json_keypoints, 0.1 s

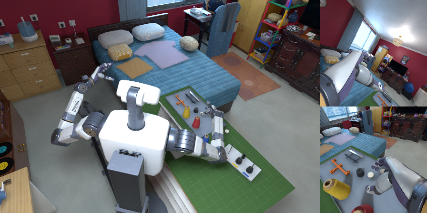R 672 -352 100, 30 56 -77, 88 -47 0, 61, tips 15 9 124, 24 84 126, 6 85 126, -10 40 66, -22 39 59. L 523 318 464, 47 -87 -17, -83 -37 -42, 96, tips 15 12 123, 21 -106 124, 4 -106 125, -13 -107 122, -28 -104 102. Base. Camera -508 -208 1276, 69 13 -71, 21 -98 3
{"right": {"points": [636.1, -419.7, 192.2, 636.3, -333.1, 99.8, 707.3, -371.0, 99.6], "thumb": [15.2, 9.0, 124.2], "index": [23.6, 84.4, 125.6], "middle": [6.3, 84.7, 125.6], "ring": [-10.0, 40.2, 66.2], "little": [-21.6, 39.3, 59.4]}, "left": {"points": [466.4, 422.1, 483.9, 475.2, 296.7, 439.5, 571.1, 339.8, 488.6], "thumb": [15.0, 12.0, 123.1], "index": [21.1, -105.6, 124.2], "middle": [4.0, -106.2, 125.3], "ring": [-12.6, -106.9, 121.5], "little": [-28.1, -104.4, 102.2]}, "base": [0.0, 0.0, 0.000]}

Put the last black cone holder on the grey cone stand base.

{"right": {"points": [688.2, -390.8, 175.2, 677.0, -304.8, 82.8, 752.7, -333.3, 82.6], "thumb": [15.3, 8.7, 124.4], "middle": [6.3, 84.6, 125.6], "ring": [-10.1, 40.1, 65.9], "little": [-20.9, 38.8, 59.4]}, "left": {"points": [466.4, 422.5, 483.7, 475.2, 297.1, 439.5, 571.1, 340.2, 488.5]}, "base": [0.1, 0.1, 0.000]}
